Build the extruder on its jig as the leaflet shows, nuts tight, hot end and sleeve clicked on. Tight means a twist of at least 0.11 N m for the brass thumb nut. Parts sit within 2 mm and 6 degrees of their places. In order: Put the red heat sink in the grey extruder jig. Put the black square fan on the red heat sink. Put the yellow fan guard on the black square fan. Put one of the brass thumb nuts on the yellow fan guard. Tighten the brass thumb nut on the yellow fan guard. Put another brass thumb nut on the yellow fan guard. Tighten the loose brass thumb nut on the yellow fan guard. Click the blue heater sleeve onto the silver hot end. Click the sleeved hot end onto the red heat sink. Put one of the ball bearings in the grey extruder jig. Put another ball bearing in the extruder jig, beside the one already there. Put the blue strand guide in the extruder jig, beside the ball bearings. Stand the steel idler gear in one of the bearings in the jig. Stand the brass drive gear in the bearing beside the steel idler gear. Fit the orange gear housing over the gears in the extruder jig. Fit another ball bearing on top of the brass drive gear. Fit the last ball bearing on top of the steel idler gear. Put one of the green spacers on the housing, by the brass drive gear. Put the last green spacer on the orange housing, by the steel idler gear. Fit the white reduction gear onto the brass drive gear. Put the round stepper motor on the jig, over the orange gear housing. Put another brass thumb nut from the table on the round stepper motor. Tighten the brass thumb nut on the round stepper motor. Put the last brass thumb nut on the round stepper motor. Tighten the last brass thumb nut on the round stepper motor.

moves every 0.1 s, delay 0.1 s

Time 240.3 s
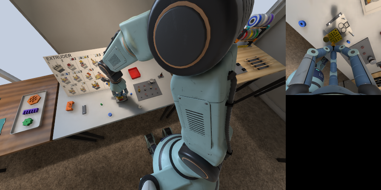C562 R467638324499600500559500581006t500489647i509506646m491506647e520519283 E483561

R500500500500440499500
R500500500500439499500
R500500500500440500500
R500500500500439500500
R500500500500441500500
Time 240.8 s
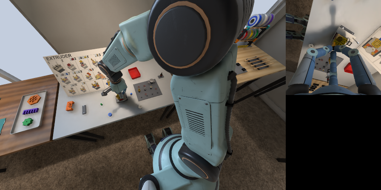C562 R467638324500600500452500588007t500489647i509506646m490505647e520519283 E483561

R500500500500439499500
R500500500501441499500
R500500500501441500500
R500500500500440500500
R500500500500439499500
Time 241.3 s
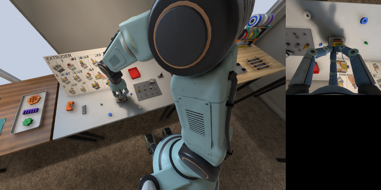C562 R467638324500600500400500495007t500489647i509506646m490505647e520519283 E483561

R500500500500440499500
R500500500500440500500
R500500500500441500500
R500500500501441500500
R500500500501440500500
